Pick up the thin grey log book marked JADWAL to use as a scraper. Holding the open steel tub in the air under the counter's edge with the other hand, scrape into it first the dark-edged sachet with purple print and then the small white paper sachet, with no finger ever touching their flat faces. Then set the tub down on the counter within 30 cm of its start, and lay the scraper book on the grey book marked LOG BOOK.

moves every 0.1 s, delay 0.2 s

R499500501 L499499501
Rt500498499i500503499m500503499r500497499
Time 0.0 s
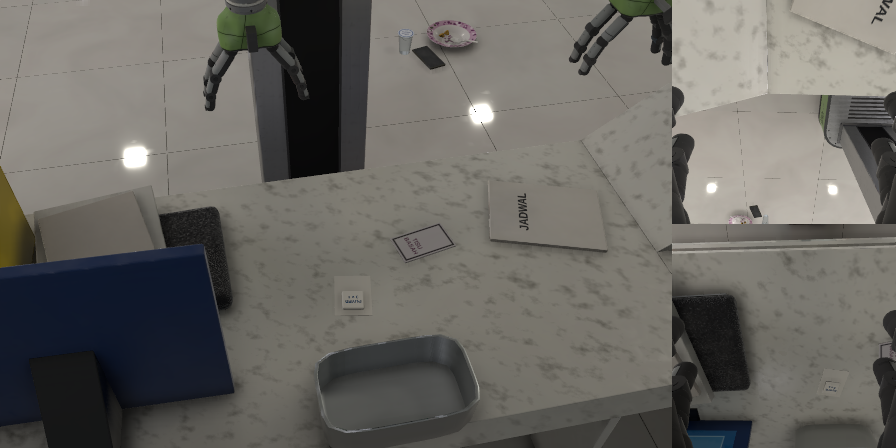C548 R469665469500600500598500519126t518426647i518574647m482574647r482426647e444630536 L621665493500600500402500480126t518574647i518426647m482426647r482574647e563627538

Rt500490495i500510495m500510495r500490495
Rt500481488i500520489m500520489r500480489
Rt500477483i500524484m500524484r500476484
Rt500482485i500519486m500519486r500481486
Rt500491491
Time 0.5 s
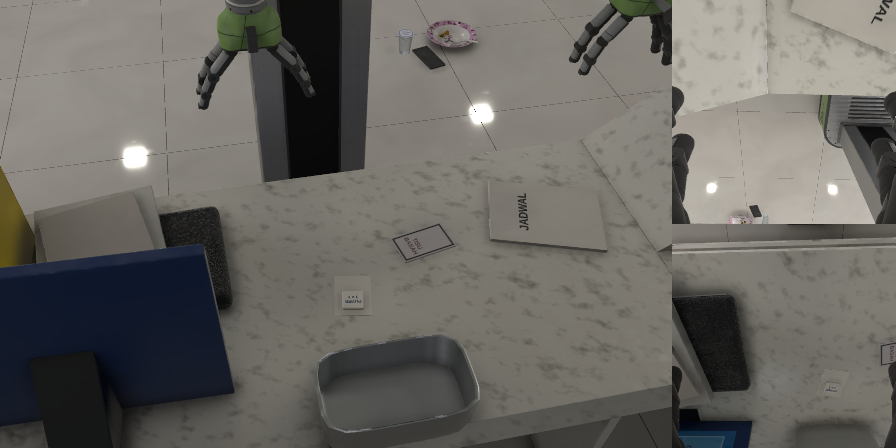C548 R469665469500600500598500519126t518412638i518588640m482588640r482412640e444630536 L621665493500600500402500480126t518574647i518426647m482426647r482574647e563627538

Rt500497497
hold
R499499501t500501500i500499500m500499500r500501500 Lt500499500i500501500m500501500r500499500
R499496500497500499500t500505504i500494503m500494503r500506503 L498500499500503500500t500494500i500506500m500506500r500494500
R498491498494500499500i500494503m500494503r500506503 L496500496500507500500t500488500i500512500m500512500r500488500
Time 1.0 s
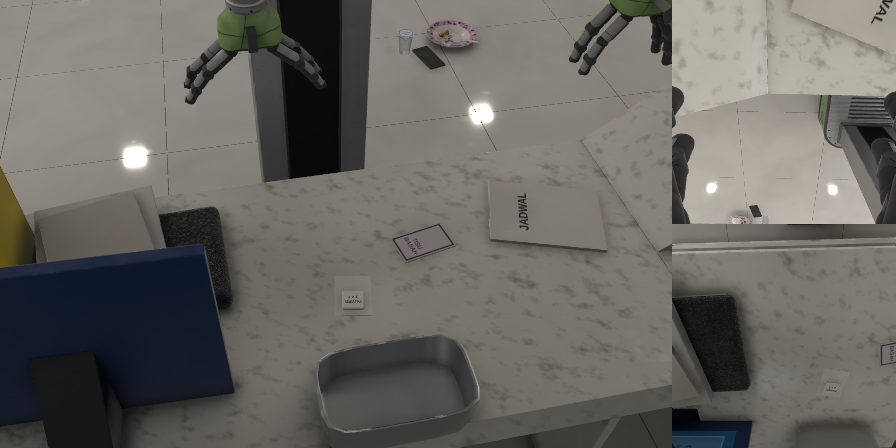C548 R469665469500600500598500519126t518399627i518601630m482601630r482399630e444630536 L621665493500600500402500480126t518574647i518426647m482426647r482574647e563627538

R496485495490500498500t500506505i500496502m500496502r500504502e499502503 L494500493501512500500t500489500i500512500m500512500r500489500e500503496
R495480493487500497500i500495504m500495504r500505504 L493501491501516500500t500491500i500511500m500511500r500489500
R495478493484500496500t500511506i500482509m500482509r500518509 L491502489501519500500t500494500i500511500m500511500r500489500
R495478493484500497500t500501501i500497502m500497502r500503502 L491501488501519500500t500495500i500510500m500510500r500490500
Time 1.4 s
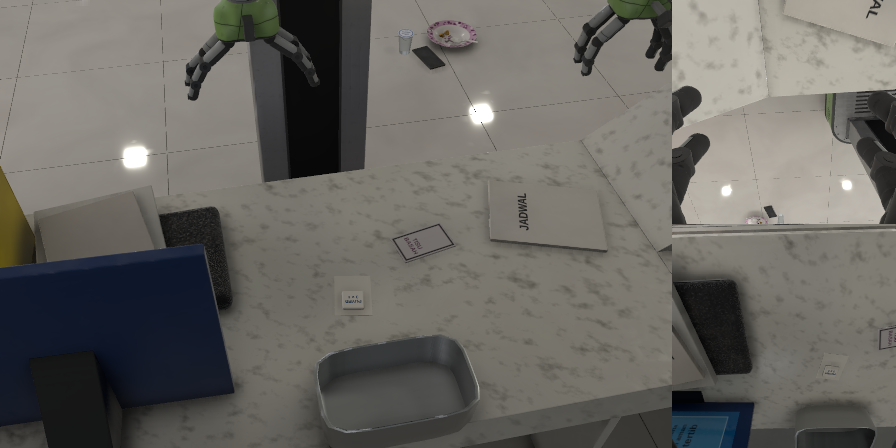C548 R468661467502599490598500520126t518405632i518593634m482593634r482407634e444631538 L619665491500600501400500492107t518562647i518439647m482439647r482562647e563627537

R495481494487500498500i500505497m500505497r500495497 L491501488501519500500t500495500i500504500m500504500r500496500
R496485495490500498500i500510494m500510494r500490494 L492501489500519500500t500493500i500503500m500503500r500497500
R498491497494500498500 L491501489500519500500t500499500i500509500m500509500r500491500
R499496499497500499500 L491501488501519499500t500486500i500529497m500529497r500471497
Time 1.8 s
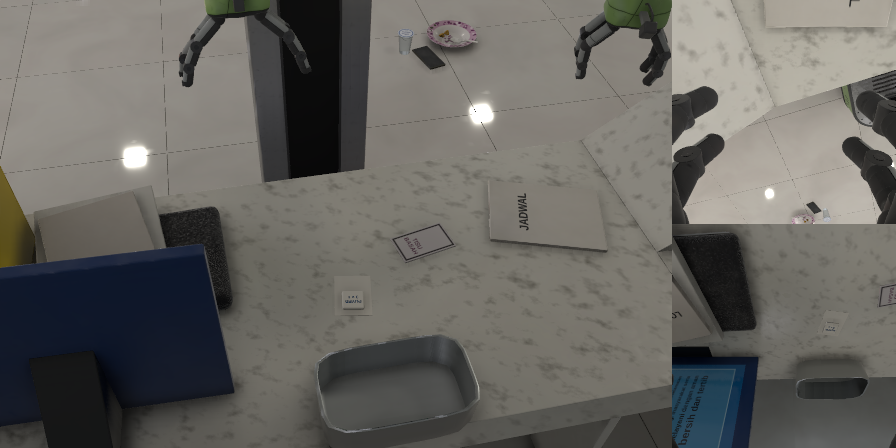C548 R467652463506595470598500520126t518408634i518590637m482590637r482410637e443637541 L616666486500600503402500519090t518554647i518448647m482448647r482552647e563627535

L491501488501519499500t500499500i500499500m500499500r500501500
L491502489501519500500t500500499i500491500m500491500r500509500
L491501489500518500500
L492501488500518499500
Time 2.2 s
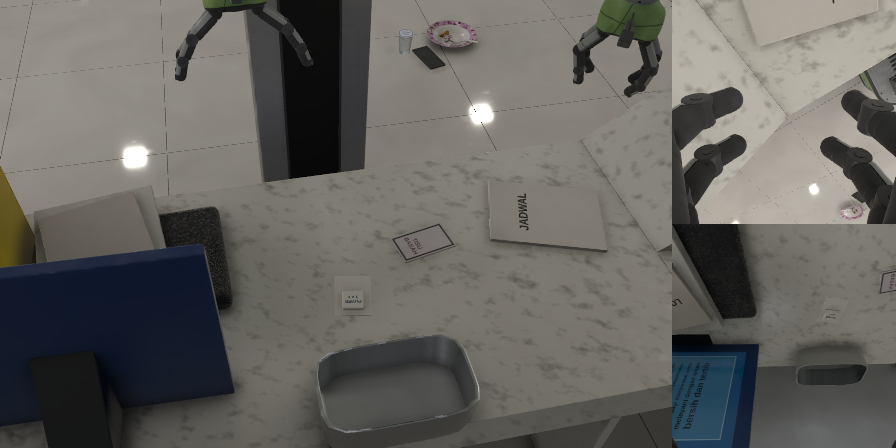C548 R466651462507594466598500520126t518407633i518593634m482593634r482407634e443638542 L613667481502600504411500545070t518547647i518460647m482460647r482540647e562627533

L492501489501519499500
L491501489501519499500
L491501489500519499500
L491502489500519499500
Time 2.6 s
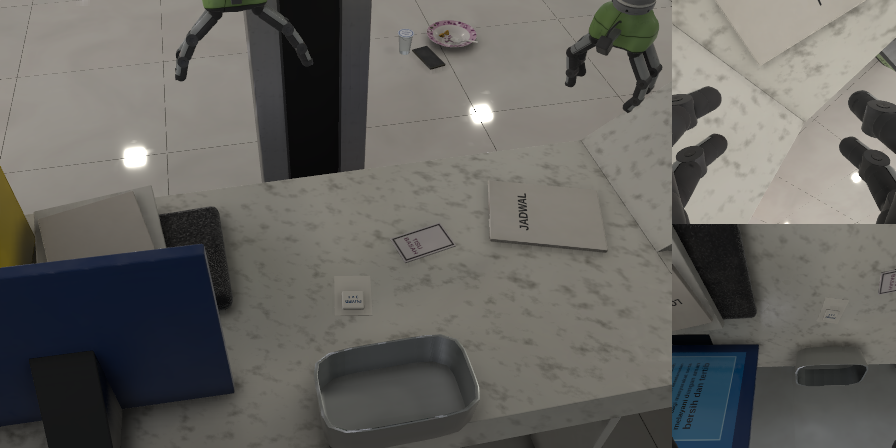C548 R467651462507594466598500520126t518407633i518593634m482593634r482407634e443638542 L610668476504600505426500567083t518550646i518450647m482450647r482550647e561626531

L491502489500519499500
L491501489501519499500
L492501489501519499500
L492501488500519499500
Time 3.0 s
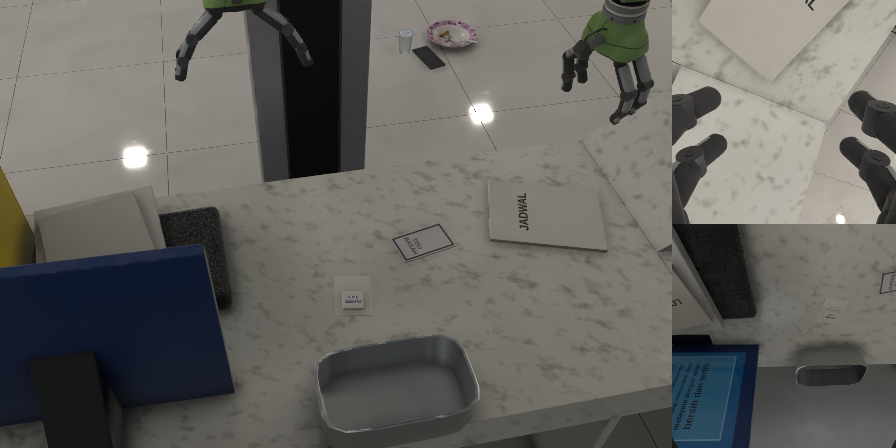C548 R466651462507594466598500520126t518407633i518593634m482593634r482407634e443638542 L606669471506600504447500584083t518550646i518450647m482450647r482550647e559626529

L491502488500519499500
L491501489500519499500
L491501490500518499500
L492501489500518499500
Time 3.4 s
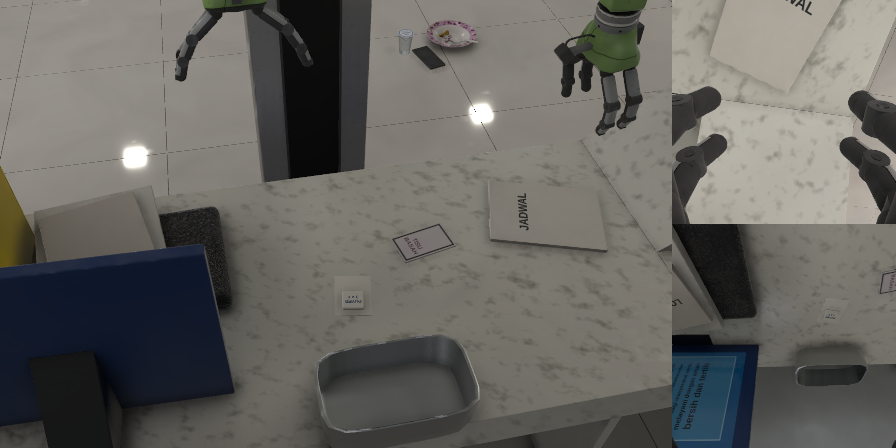C548 R467651462507594466598500520126t518407633i518593634m482593634r482407634e443638542 L603670466509600503471500596083t518550646i518450647m482450647r482550647e558626528

L492501489500519499500
L492501489500519499500
L492501491499516499500
L494501493499512500500
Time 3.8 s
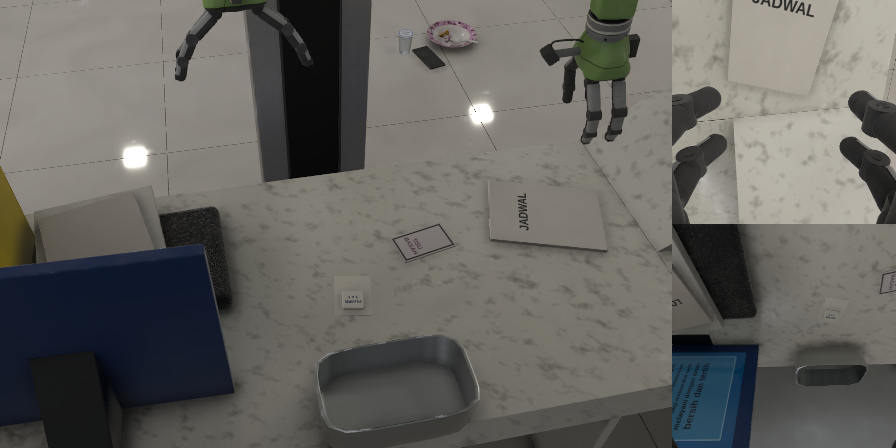C548 R466651462507594466598500520126t518407633i518593634m482593634r482407634e443638542 L600671461510599501498499600083t518550646i518450647m482450647r482550647e557626526

L496500496500507500500
L499499499500503500500
hold
hold
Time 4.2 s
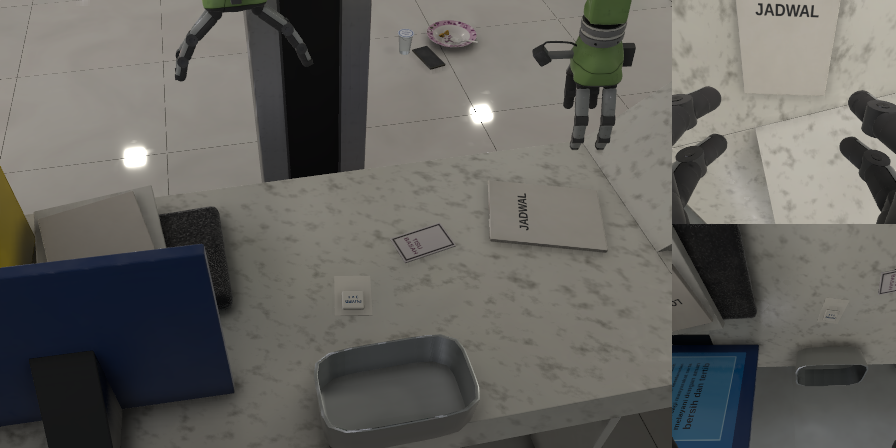C548 R466651462507594466598500520126t518407633i518593634m482593634r482407634e443638542 L598671458511599499513500599083t518550646i518450647m482450647r482550647e557626525

hold
hold
hold
R499500502 L499499502
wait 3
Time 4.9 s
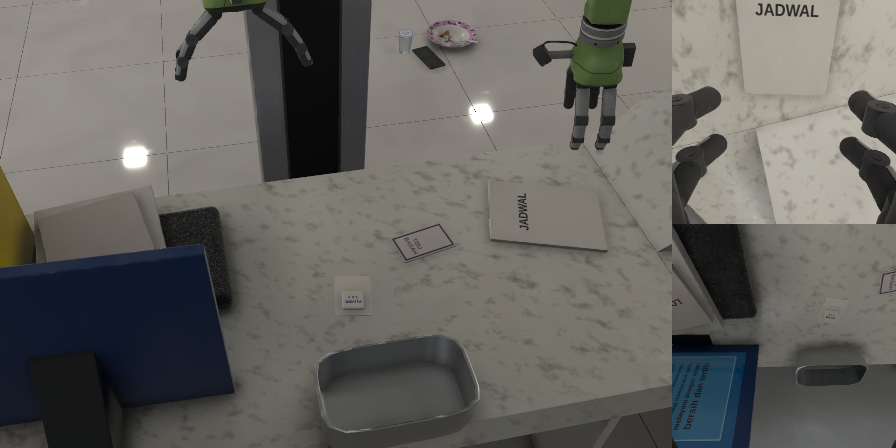C548 R466651462507594466598500520126t518407633i518593634m482593634r482407634e443638542 L598671458511599499513500599083t518550646i518450647m482450647r482550647e557626525

hold
R499504501e501508496 L499503500
R499511501e501515496 L499510501
R499519500e500520498 L500518501e499516501
R500524500e500524499 L500524501e500521501
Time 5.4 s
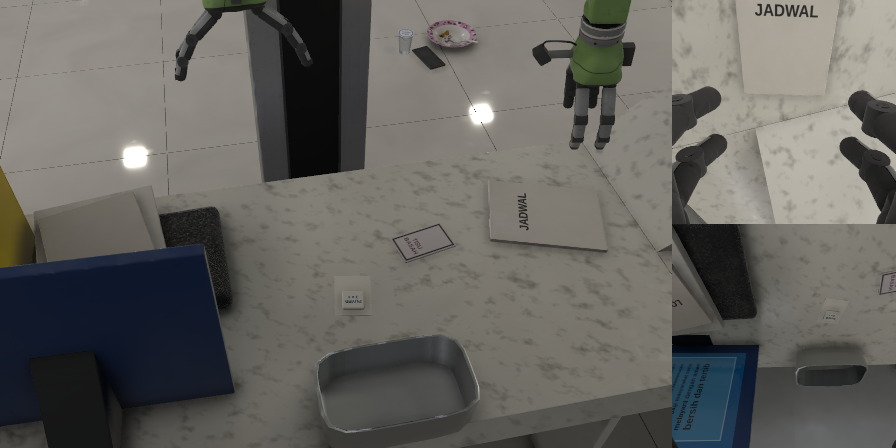C548 R466651462507594466598500520126t518407633i518593634m482593634r482407634e443640542 L598671458511599499513500599083t518550646i518450647m482450647r482550647e557627525

R500530501e500529500 L500530501e499527501
R500531501e500530500 L499531501e499530501
R499528501e500527500 L499528501e500527500
R499524501e500524500 L499524500e500525500
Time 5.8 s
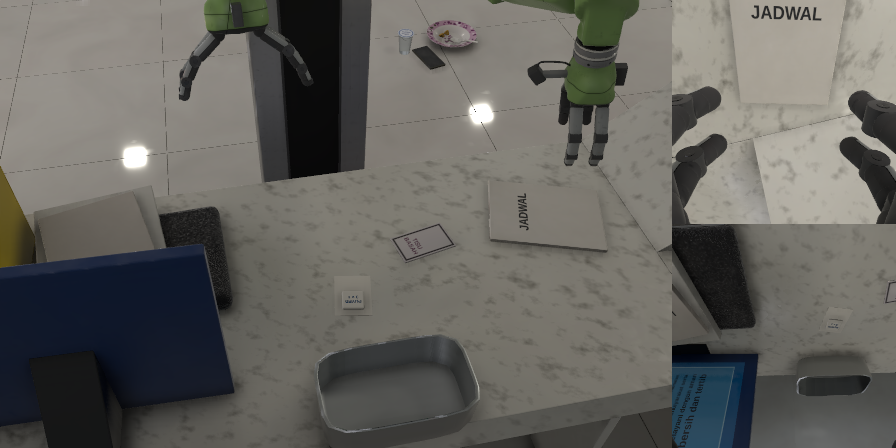C548 R466661462507594466598500520126t518407633i518593634m482593634r482407634e443650541 L598681458511599499513500599083t518550646i518450647m482450647r482550647e557636526

R499522501e500523499 L500522501e500523500
R500522501e500523499 L500521501e500523500
R500523501e500523499 L500522501e500523500
R500521501e500521499 L499520501e500522500
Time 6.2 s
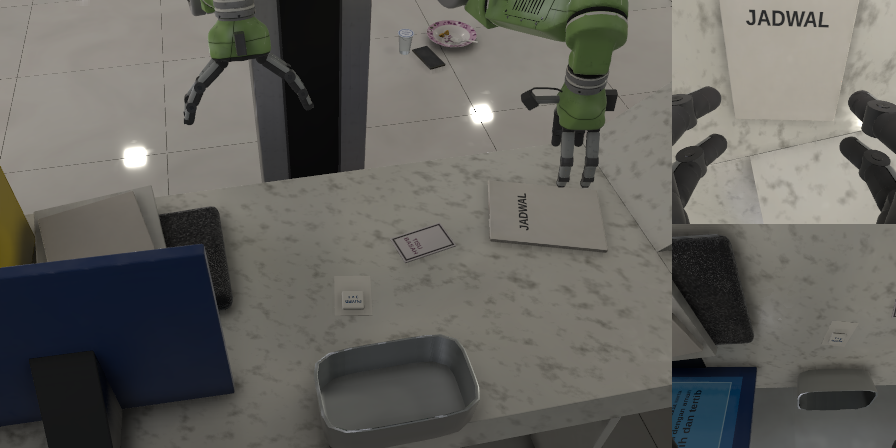C548 R466672462507594466598500520126t518407633i518593634m482593634r482407634e443660541 L598692458511599499513500599083t518550646i518450647m482450647r482550647e557646526

R499514501e500516498 L499514501e501519499
R499506501e501509498 L500506501e501510499
Re500503498 Le500503500
hold
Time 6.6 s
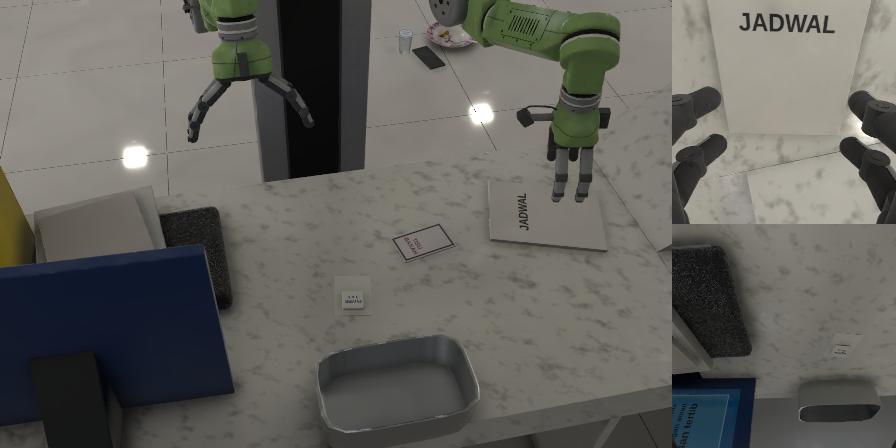C548 R466680462507594466598500520126t518407633i518593634m482593634r482407634e443669541 L598700458511599499513500599083t518550646i518450647m482450647r482550647e557655526

L499500501
hold
R500500501 L500500500
L509504499500500498500
L521510498499500496500
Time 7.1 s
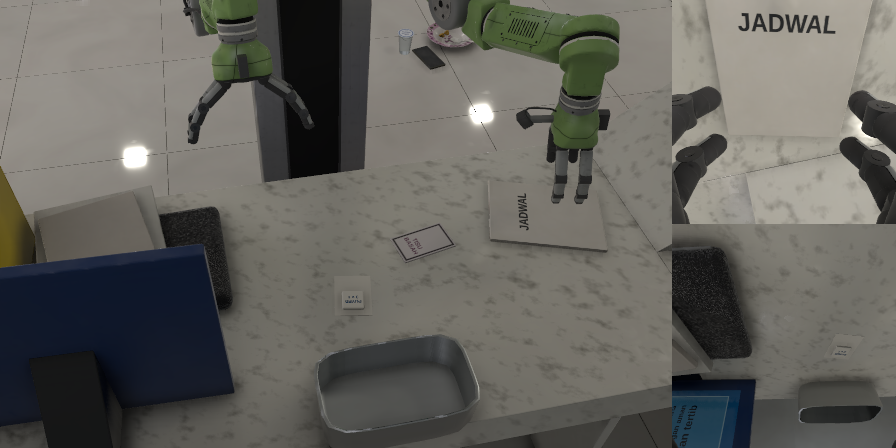C548 R466681462507594466598500520126t518407633i518593634m482593634r482407634e443670541 L598701458511599499513500599083t518550646i518450647m482450647r482550647e557656526

L532516497499500495500
L539518497499500494500
L542520497499501493500
L542520497498501493500
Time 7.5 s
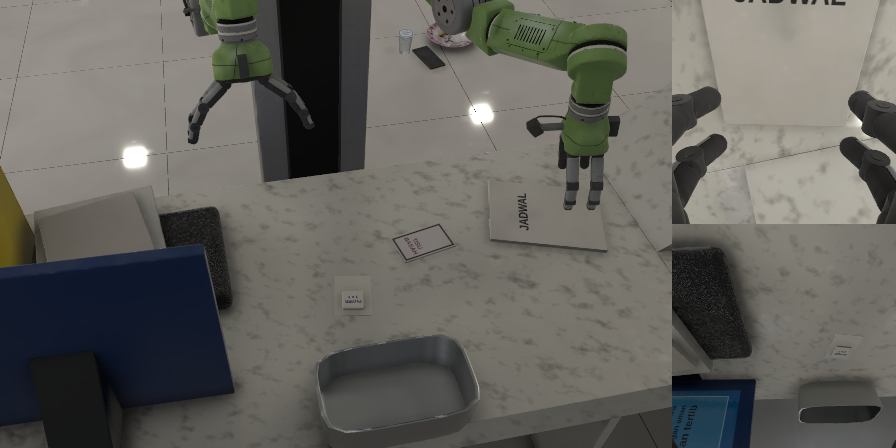C548 R466681462507594466598500520126t518407633i518593634m482593634r482407634e443670541 L605704457515599498513500599083t518550646i518450647m482450647r482550647e559658524

L539521496498500493500
L536521497499500493500
L524522498499500495500
L509521500
